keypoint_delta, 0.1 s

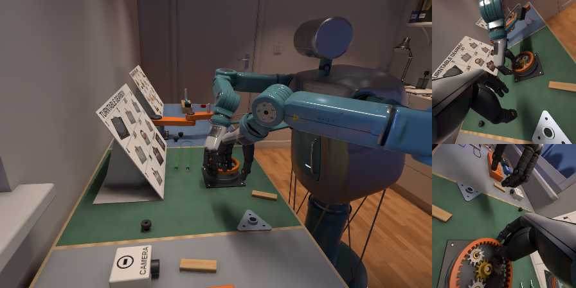R 15 383 717, 4 100 3, -48 4 -87, 4, tips 14 35 124, 24 55 125, 4 53 125. L 63 307 567, 1 100 0, 63 0 -77, 42, tips 15 -19 124, 24 -75 125, 6 -75 125. Base. Camera 440, 2 38 92, 100 -5 0

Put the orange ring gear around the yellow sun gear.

R501505500497500496501500504t501524490i498491496m501488494 L500500500497500504503500497t500500500i501500500m500500500 B500500500
